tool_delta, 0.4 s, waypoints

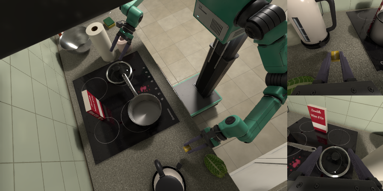R -251 626 561, -61 58 -54, -66 0 75, 80. L 111 743 46, -75 57 -33, -40 0 92, 25. Camera 1733, -13 90 41, 99 14 0

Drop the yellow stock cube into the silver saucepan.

R500500499500501500500 L527526499499500500498
